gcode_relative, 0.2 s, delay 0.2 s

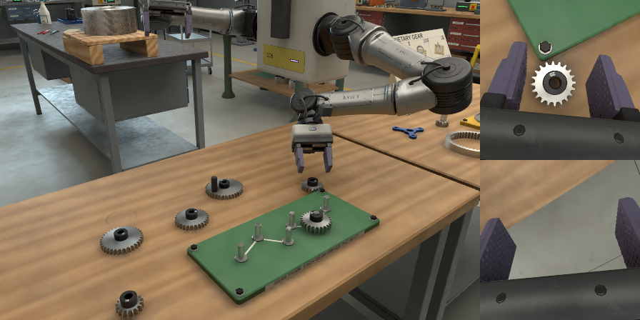R 542 45 355, 25 38 -89, 92 -37 10, 94. L 379 437 67, 46 65 -61, 82 -58 0, 56. Base. Camera 1041 1018 493, -54 -72 -43, -80 60 -1

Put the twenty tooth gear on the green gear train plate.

T2 G91 G1 X-0.3 Y0.3 Z-9.0 A0.0 B0.0 C0.0 S42.4
